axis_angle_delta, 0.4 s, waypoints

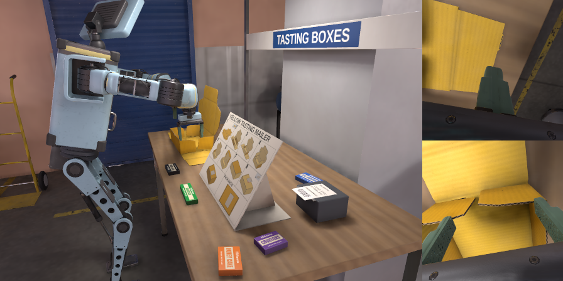R 455 -133 890, 2 0 -100, -100 -2 -2, 103. L 446 267 909, 0 10 -100, -2 100 10, 0. Base. Camera 147 -1505 1326, 28 91 -31, 95 -30 -4

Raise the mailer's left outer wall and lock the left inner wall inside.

right position: 0.1 -0.1 -1.2; rotation: -0.03 0.98 -0.19 0.3; gripper: 10.3
left position: 1.2 4.1 -3.4; rotation: 0.57 -0.41 0.71 0.3; gripper: 0.0
base: 0.0 0.0 0.0
